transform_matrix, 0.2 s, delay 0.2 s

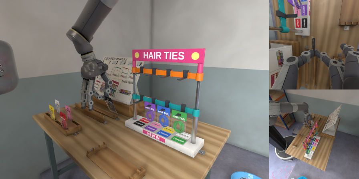R 583 -19 169, 19 -22 -96, -84 46 -28, 0, tips 0 -11 175, 30 94 176, 0 8 178, -30 98 175. Base. Camera -41 -343 375, 93 26 -25, 26 -96 -1
matrix: -0.506 -0.841 0.191 0.583 -0.857 0.464 -0.224 -0.019 0.099 -0.277 -0.956 0.169; gripper: 0.000; thumb: 0.000 -0.011 0.175; index: 0.030 0.094 0.176; middle: 0.000 0.008 0.178; ring: -0.030 0.098 0.175
base: 0.000 0.000 0.000

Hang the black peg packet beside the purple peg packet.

matrix: -0.519 -0.810 0.272 0.576 -0.848 0.450 -0.279 -0.111 0.103 -0.376 -0.921 0.155; thumb: 0.000 -0.001 0.170; middle: 0.000 -0.008 0.170; ring: -0.030 0.098 0.176
